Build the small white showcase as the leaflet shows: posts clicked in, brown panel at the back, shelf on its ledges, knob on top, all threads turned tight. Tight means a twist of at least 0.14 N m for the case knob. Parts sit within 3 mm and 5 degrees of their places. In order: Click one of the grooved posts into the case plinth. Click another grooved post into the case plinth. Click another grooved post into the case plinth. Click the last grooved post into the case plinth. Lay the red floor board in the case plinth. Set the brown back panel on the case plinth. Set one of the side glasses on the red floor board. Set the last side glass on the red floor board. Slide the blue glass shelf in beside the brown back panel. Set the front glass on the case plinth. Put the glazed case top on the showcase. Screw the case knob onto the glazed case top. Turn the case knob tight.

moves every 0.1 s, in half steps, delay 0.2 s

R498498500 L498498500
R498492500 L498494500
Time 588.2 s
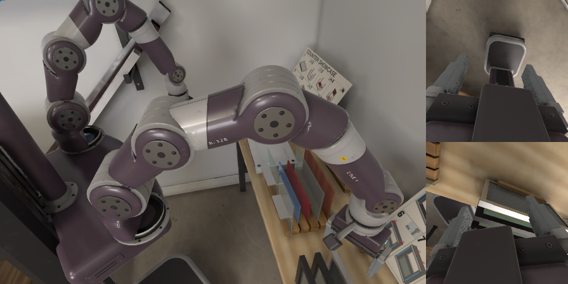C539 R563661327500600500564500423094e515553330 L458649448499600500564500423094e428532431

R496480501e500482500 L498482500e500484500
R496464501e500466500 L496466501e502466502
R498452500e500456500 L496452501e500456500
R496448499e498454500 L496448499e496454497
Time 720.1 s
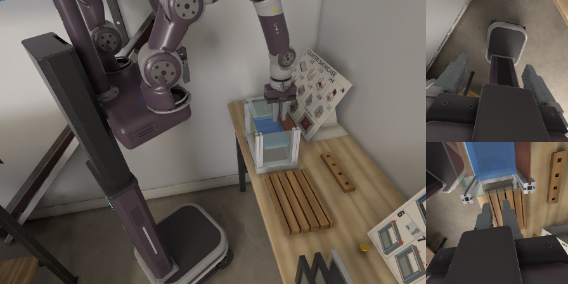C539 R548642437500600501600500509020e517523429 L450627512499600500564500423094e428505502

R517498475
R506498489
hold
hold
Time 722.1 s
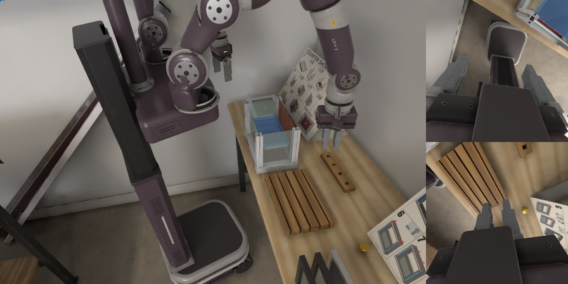C539 R574642402501600500598499482020e541525405 L497627507499600500541500409094e473505503

hold
hold
L503508507500502500500
L515522515
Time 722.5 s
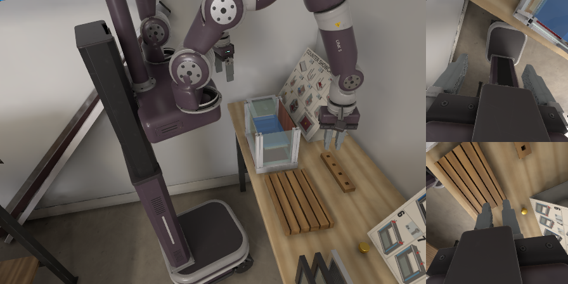C539 R575643402500600500598499482020e541524405 L498627507499600500541500409094e473505503

L532540526500506500500
L542556534500508498500
L549564542500510498500
L551568544500510498500
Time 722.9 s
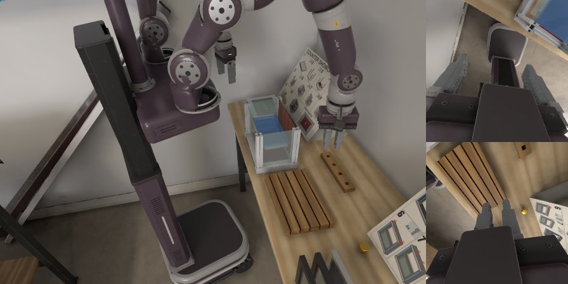C539 R575643402501600500598499482020e541524405 L503634511498600500538500408094e483513508

L551570544500510498500
L551572544500510498500
L551570544502510498500
L553570545503510496500
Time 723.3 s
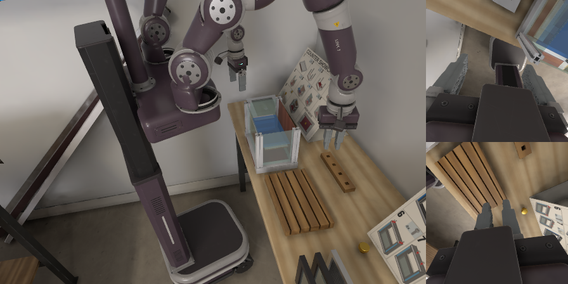C539 R575642402501600500598499482020e541524405 L515650520498600499531499405094e496529516

L553568545501510496500
L553568545500510498500
L553570545502510498500
L553570545503512496460
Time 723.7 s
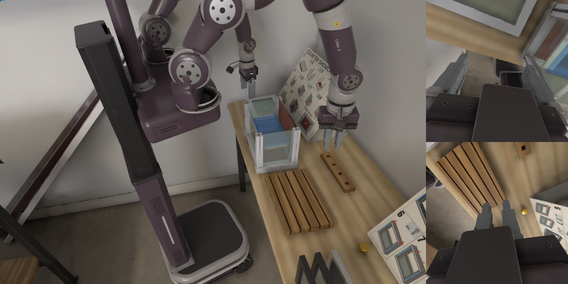C539 R575643402501600500598499482020e541524405 L527666530498600499524499403094e504546523

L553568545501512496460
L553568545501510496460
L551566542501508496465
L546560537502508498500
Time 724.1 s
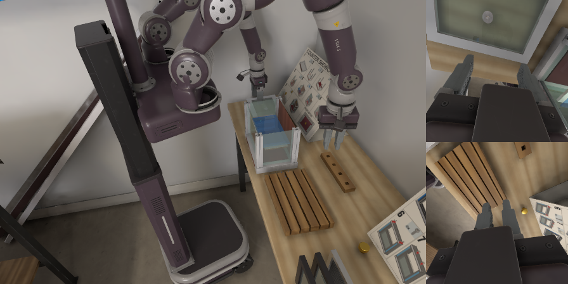C539 R575642402501600500598499482020e541524405 L539682539498600499515499401052e509567528

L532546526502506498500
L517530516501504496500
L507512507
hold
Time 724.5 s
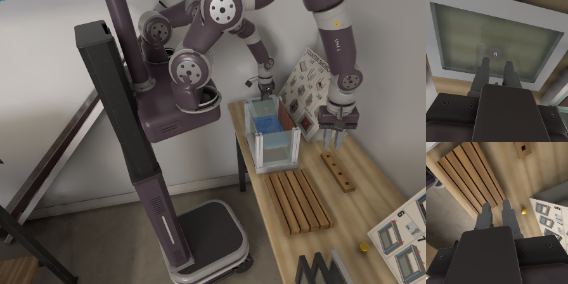C539 R575643402501600500598499482020e541524405 L547695546498600499510499401026e509583530

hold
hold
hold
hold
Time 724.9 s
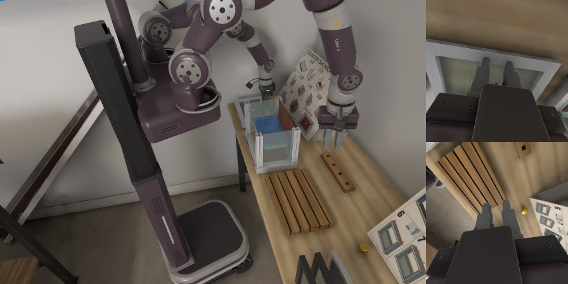C539 R575642402501600500598499482020e541524405 L548695547500600499509499400026e509583530

L486498499500500500490
L472498499
L455498500
L445496500502498500500
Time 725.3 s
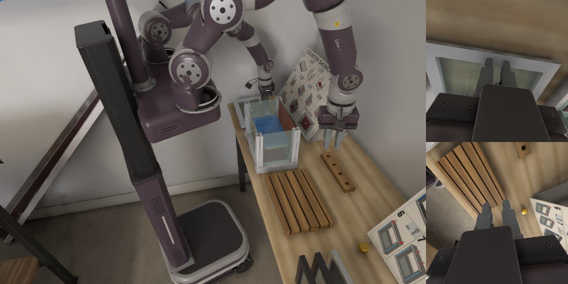C539 R575643402500600500598499482020e541524405 L545695547500600499509499400016e508581530

L441496499
L443500499
L459506500
L478512500
